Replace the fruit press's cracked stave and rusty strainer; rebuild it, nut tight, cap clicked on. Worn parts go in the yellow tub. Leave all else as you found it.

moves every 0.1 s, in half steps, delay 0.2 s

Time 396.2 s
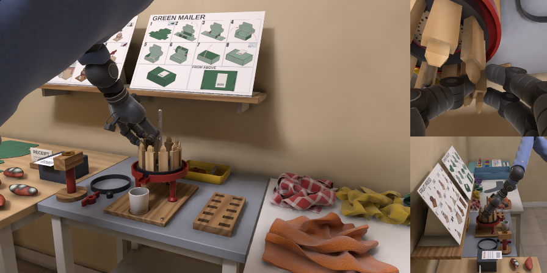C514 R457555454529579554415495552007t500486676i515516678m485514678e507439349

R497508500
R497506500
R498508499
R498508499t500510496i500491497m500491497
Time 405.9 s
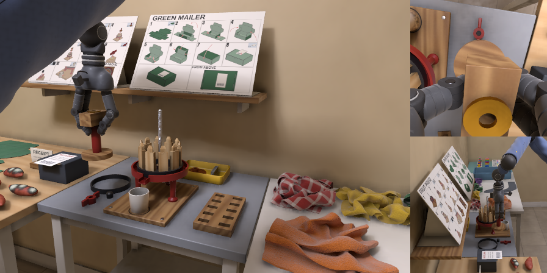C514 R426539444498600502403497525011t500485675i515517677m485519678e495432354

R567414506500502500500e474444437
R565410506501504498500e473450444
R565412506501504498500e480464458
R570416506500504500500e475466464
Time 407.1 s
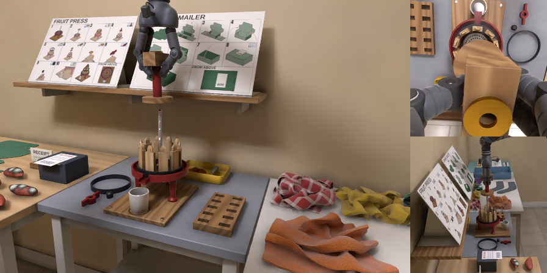C514 R470501447499600501405499533011t500485675i515517677m485519677e483412333

hold
hold
hold
hold
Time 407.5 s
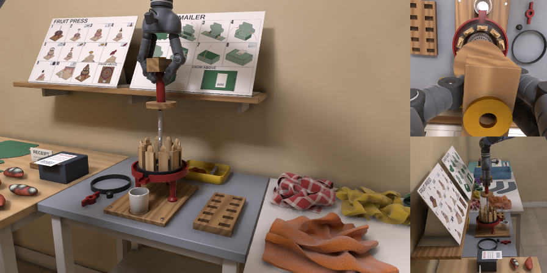C514 R470504447500600500405500532011t500485675i515517677m485519678e484413333

hold
R497498497502500504500
R497502497502500507500
R500504497
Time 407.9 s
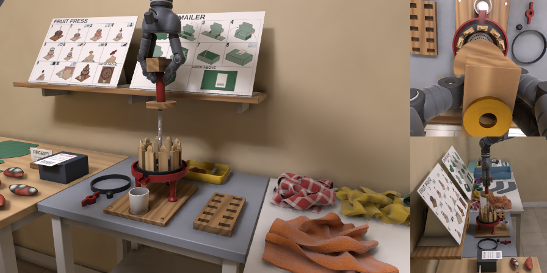C514 R470505446499600501405499532011t500485675i515517677m485519678e485414333

R497506500500500503500
R494506501
R496506499
R496506499
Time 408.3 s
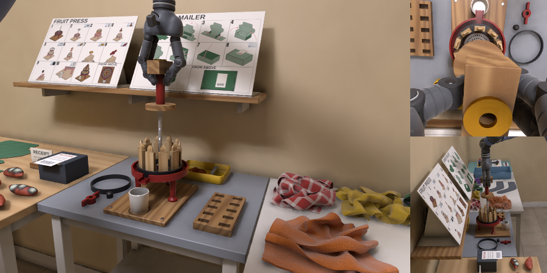C514 R470507446496600501406496533011t500485675i515517677m485519678e488415332

R496504499
R497500500
hold
hold
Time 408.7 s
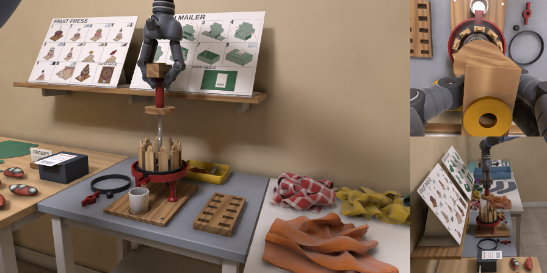C514 R470508446496600501405496532011t500485675i515517677m485519678e490416333

R497496497
R497500497
R496516499
R497538500
R498564499e535530514
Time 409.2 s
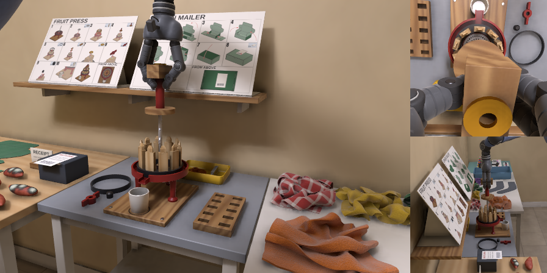C514 R470510446496600501406496532011t500485675i515517677m485519678e491417333

R498580499e541536516
R496586499e544540518
R496586499e543542520
R496584499e539542522
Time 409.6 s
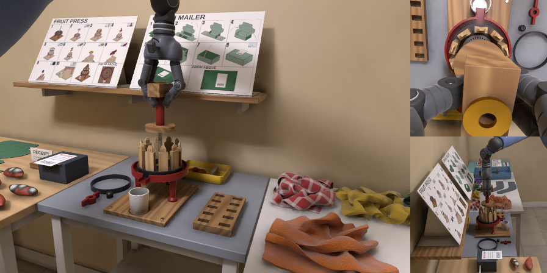C514 R470526446496600501406496533011t500485675i515517677m485519678e498424336

R496578499e535540521
R496562499e529534518
R497542497e521526512
R496526499e514518509
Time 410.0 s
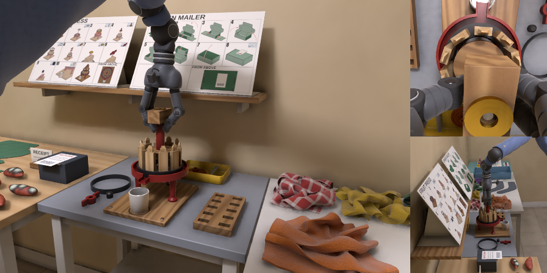C514 R470544446496600501406496533011t500485675i515517677m485519678e505431341

R496520499t500518492i500485494m500483493e512514507
R496512499t500506497i500495498m500494498
R498502499t500499500i500501500m500501500
Rt500498500i500502500m500502500
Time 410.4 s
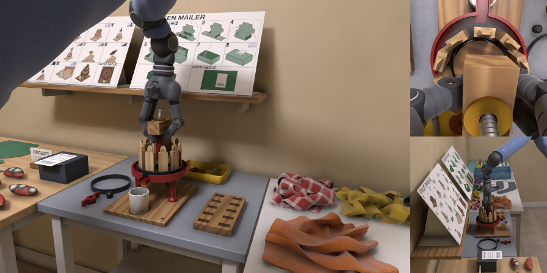C514 R470549446496600501406496533012t500484676i515517677m485519678e507434342

Rt500498500i500503500m500503500
Rt500497500i500504500m500504500
Rt500485500i500513500m500513500
Rt500481501i500521500m500517500
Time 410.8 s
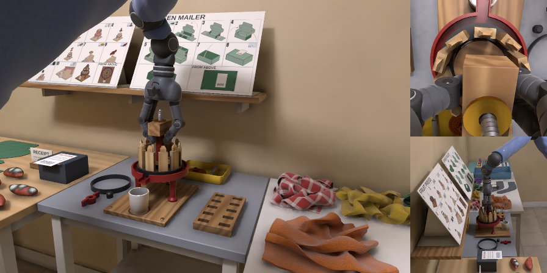C514 R470549446496600501406496533019t500481676i515521678m485523678e507434342

Ri500516500m500511500
Rt500492500i500507500
hold
hold
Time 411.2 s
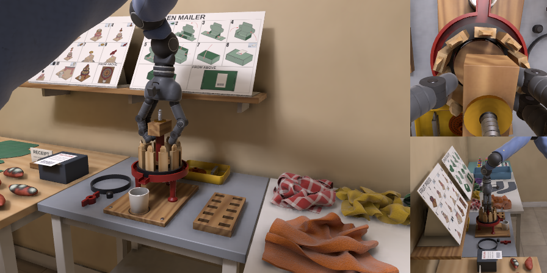C514 R470549446496600501406496533053t500462677i515538678m485537678e507434342

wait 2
R492478501
R487454503
R490430502
R494420501e470466483
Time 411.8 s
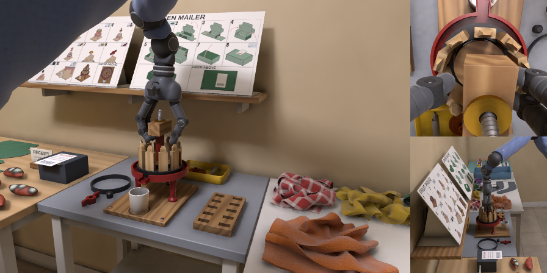C514 R469546446496600501406496533054t500461676i515538678m485537678e505432341

R496426502e467466486
R494444508500498497500
R487464525501492496500
R476480545499486494500
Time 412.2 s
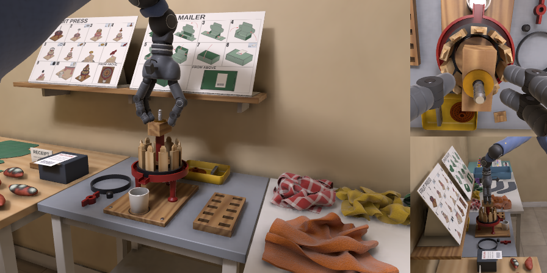C514 R468532447496600502405496532054t500461676i515538678m485537678e499425338

R462496562501480493500
R454508568501478493500t500495500i500504500m500505500
R452526559502478494500t500487500i500513500m500513500e454506563
R452542543502478494500t500479500i500520500m500521500
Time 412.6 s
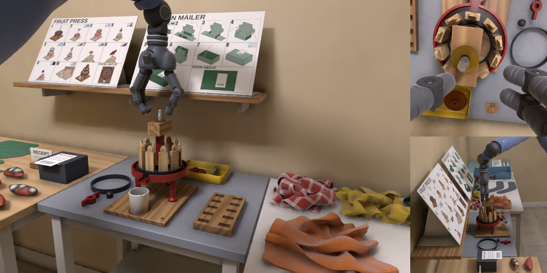C514 R463529457500600502402500522054t500461676i515538678m485537678e489424349

R444562524503476497500t500475500i500525500m500525500
R436576512503476500500t500477500i500527500m500527500
R432584504502476501500t500474500i500527500m500527500
R430586500500476500500t500484501e497534544
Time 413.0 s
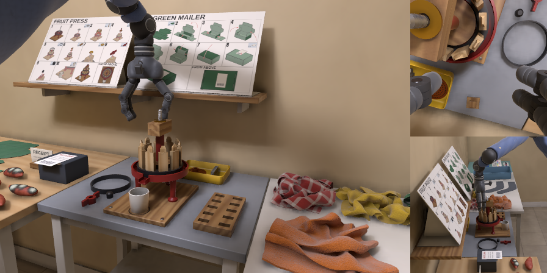C514 R453539465503600502400503505102t500437677i515561679m485561679e484428359

R433588497500476500500t500490500i500510499m500510499e493534546
R434588495499476502500t500494499e496538549
R437590495497478503500t500495499e499544551
R438590493497478503500t500498500e497546551
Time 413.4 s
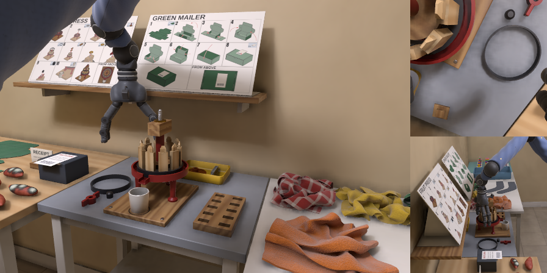C514 R439558465503600502401503487145t500417677i515584678m485584678e482434369

R442584491497480503500e495544547
R449572492500482503500t500501500e494538542
R467558493500486503500e499534533
R485542496e505528522
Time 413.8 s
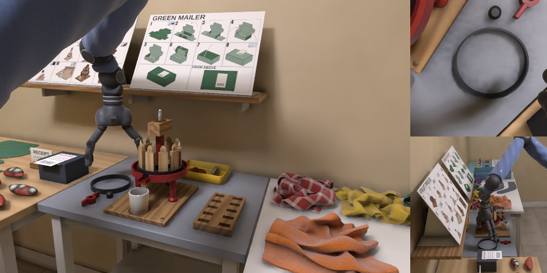C514 R427577464501600500404501472149t500414677i515584678m485585678e479442379

R496524499
R500506500500500500500
R498498499
hold
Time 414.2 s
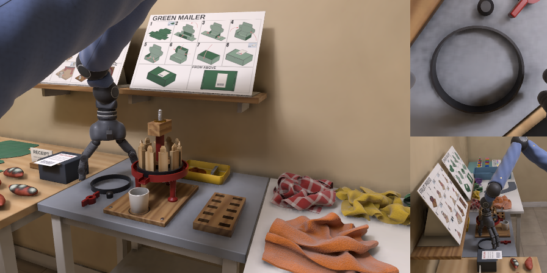C514 R424585463500600500405500468148t500414677i515584678m485585678e480446382

hold
hold
R499512502
R499524502
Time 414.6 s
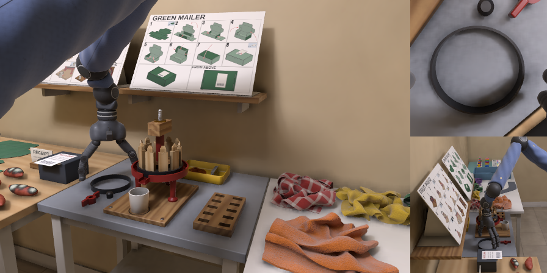C514 R424585463500600500405500468148t500414677i515584678m485585678e480446382

R500528500
R500524500
R497520500
R497516500
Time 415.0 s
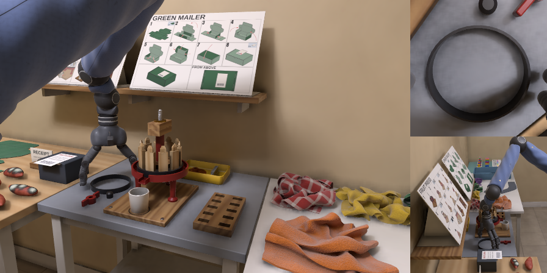C514 R424590463500600500405500468148t500414676i515584678m485585678e481449384

R497508500
hold
hold
Rt500509500i500491500m500491500
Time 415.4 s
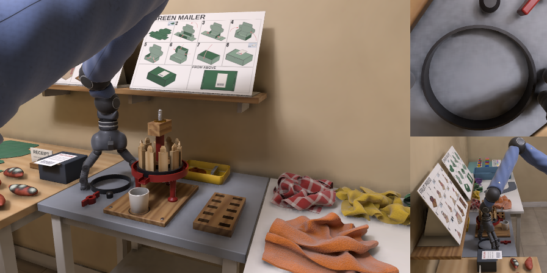C514 R424593463500600500405500468148t500414676i515584678m485585678e481451385

Rt500512500i500488500m500488500
Rt500511500i500488500m500488500
Rt500507500i500495500m500495500
Rt500494500i500499500m500499500
Rt500505503i500491502m500492502
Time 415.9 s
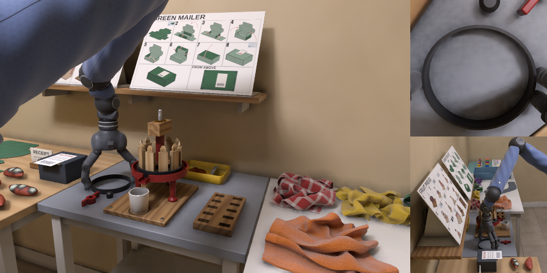C514 R424593463500600500405500468126t500425676i515573678m485573678e481451385

Rt500519504i500482502m500482502
Rt500531503i500475502m500475502
Rt500530502i500476501
Rt500533500i500473500m500474500
hold
Rt500532500
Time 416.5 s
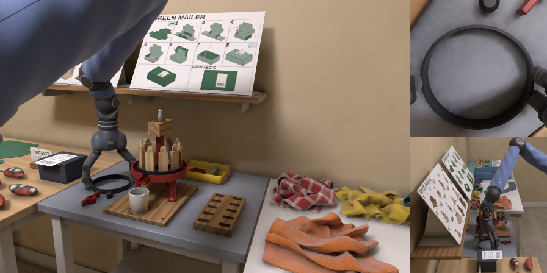C514 R424592463500600500405500468122t500425678i515570679m485569679e481451385

Rt500530501i500474500m500475500
Rt500528501i500476500m500477500
Rt500526502i500479501m500479501
R498488499t500523502i500481501m500482501
R498468499t500521502i500483501m500484501
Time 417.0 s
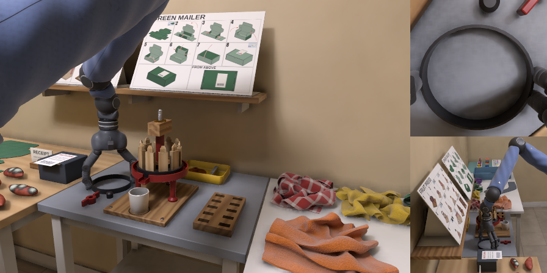C514 R424593463500600500405499468122t500424677i515569678m485569678e481451385

R501444498500504497500t500520502i500484501m500485501e490468481
R505424497498512496500t500519502i500485501e484458472
R514408496499518494500t500518502m500486501e487452466
R524400493498520493500i500486501e489450460
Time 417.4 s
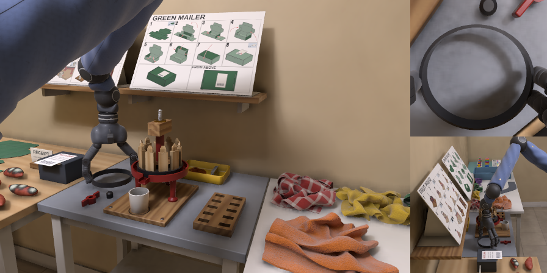C514 R425583463501600500404501471123t500424677i515569678m485569678e480444381

R532396490498520493500t500518502m500487501e489448457
R534396490498520493500e487452456
R534396490498522493500e484452456
R536396491498522493500t500517502i500487501e480454458
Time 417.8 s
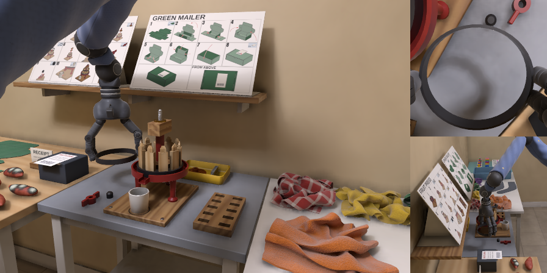C514 R432562461505600499401505486123t500424677i515569678m485569678e478433371

R539398490498522493500e479456459
R543400489498522493500e478458461
R544402487498524493500e478462461
R547404487499522494500e476464463
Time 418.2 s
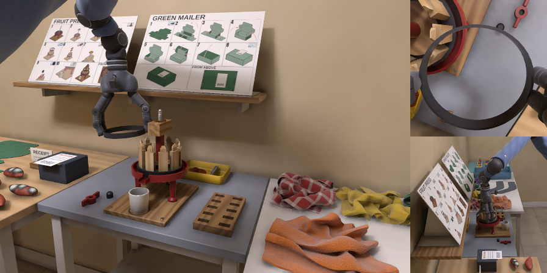C514 R440541459508600497400509502123t500424677i515569678m485569678e475424361

R548416485498520496500e484470466
R548436482500518497500e496478471
R551464479502516501500e521492471
R557490472502516504500
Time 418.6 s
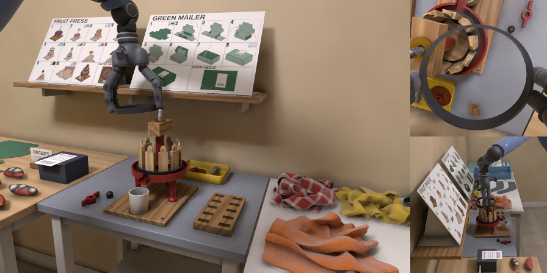C514 R451524456510599496402510517123t500424677i515569678m485569678e473417352

R562512465504516508500
R563530461505516509500
R552540465505514509500
R531544479504510508500e569534476
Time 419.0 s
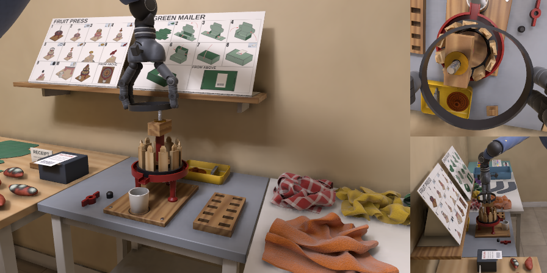C514 R464526449504600498404504528123t500424677i515569678m485569678e488420343

R510550490e548532495
R500562497502502501500e535534511
R496562499e529534516
R498552499e523528516
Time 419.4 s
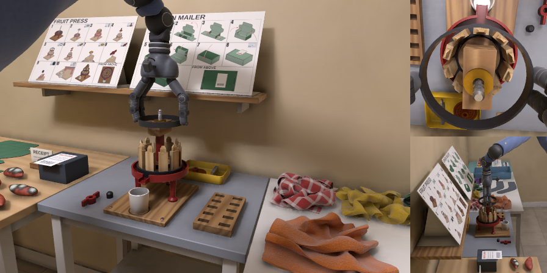C514 R469535446500600500405500533123t500424677i515569678m485569678e498425340

R498530499e517518511
Re509510505
R496498499
hold
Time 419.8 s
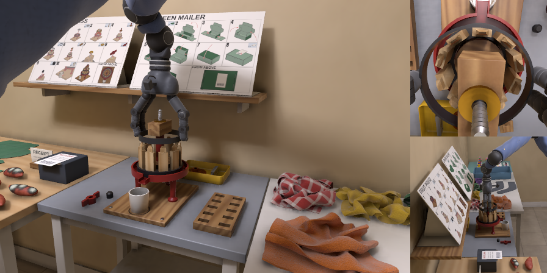C514 R469545446500600500406500533123t500424677i515569678m485569678e502430343

hold
R497500500
R496502502499500502500
R495504503
